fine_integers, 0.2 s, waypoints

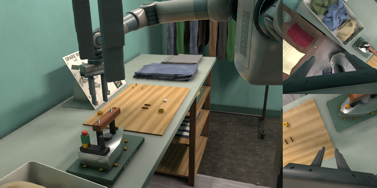R 645 -217 124, -1 0 -100, 72 69 0, 42. L 443 480 470, 0 0 -100, 50 -86 0, 128. Base. Camera 338 870 565, 11 -93 -35, -99 -10 -4
64458,-21750,12363,-12290,-28848,-8,4207,44346,48013,47020,30308,8168,-16,12800,0,0,0

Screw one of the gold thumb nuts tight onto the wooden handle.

66735,-28447,8282,-8301,-30295,-74,4207,44353,47985,47026,30313,8171,-17,12800,2,-3,-5
